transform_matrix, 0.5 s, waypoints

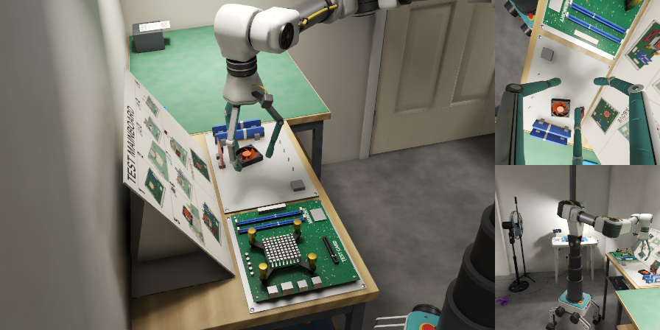R 556 37 84, 0 0 -100, 89 45 0, 78, tips 0 -45 199, 39 22 199, -39 23 199. Camera 211 796 681, 33 -73 -60, -92 -38 -6
matrix: -0.450 0.893 0.002 0.556 0.893 0.450 0.004 0.037 0.002 0.004 -1.000 0.084; gripper: 0.078; thumb: 0.000 -0.045 0.199; index: 0.039 0.022 0.199; middle: -0.039 0.023 0.199

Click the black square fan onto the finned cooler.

matrix: -0.775 0.632 -0.004 0.599 0.632 0.775 0.001 -0.060 0.004 -0.001 -1.000 0.068; thumb: 0.000 -0.046 0.199; index: 0.039 0.023 0.199
